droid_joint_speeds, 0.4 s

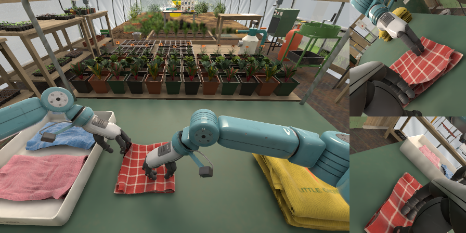R joints 84 24 -82 105 81 -57 -12, 440 43 17, 0 3 -100, 0 100 3, 23, tips 16 28 124, 21 66 125, 4 67 125. L joints 85 53 -74 93 112 -68 -58, 521 200 37, 0 -5 -100, 0 100 -5, 24, tips 15 -27 124, 21 -66 125, 4 -67 125. Torso joints 189. Base. Head 0 40. Camera 206 0 451, 77 0 -64, 0 -100 0

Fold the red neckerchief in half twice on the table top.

[0.00, 0.00, 0.00, 0.00, 0.00, 0.00, 0.00, 0.75, 0.000, 0.000, 0.000, 0.000, 0.000, 0.000, 0.000, 0.000, 0.000, 0.18, -0.03, -0.03, -0.02, -0.13, -0.22, 0.15, 0.75, 0.000, 0.000, 0.000, 0.000, 0.000, 0.000, 0.000, 0.000, 0.000, 0.000, 0.000, 0.000, 0.000, 0.00, 0.00]
